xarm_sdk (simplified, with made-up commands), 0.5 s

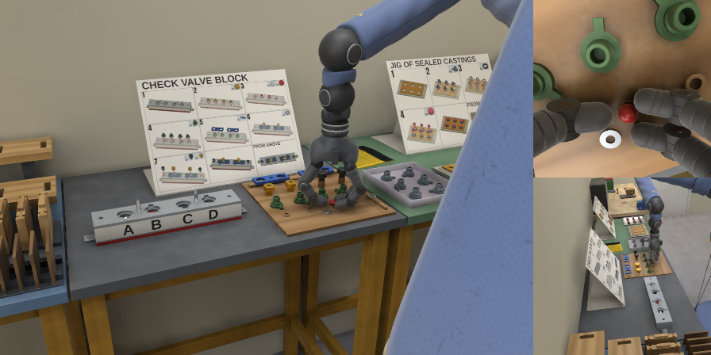R 556 -254 13, 0 -1 -100, -76 -65 1, 16, tips 0 -20 159, 15 19 160, -15 18 160. Camera -52 579 520, 65 -65 -39, -71 -70 0
arm.set_servo_cartesian([556.3, -254.3, 13.4, 179.7, -0.3, -49.3])
arm.set_gripper_position(87)
arm.move_thumb(0.0, -19.7, 158.8)
arm.move_index(15.2, 18.6, 160.2)
arm.move_middle(-15.2, 18.1, 159.8)

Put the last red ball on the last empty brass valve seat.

arm.set_servo_cartesian([556.4, -254.4, 11.3, 179.8, -0.3, -49.3])
arm.set_gripper_position(25)
arm.move_thumb(0.0, -13.7, 158.8)
arm.move_index(15.2, 14.1, 160.2)
arm.move_middle(-15.2, 13.6, 159.8)
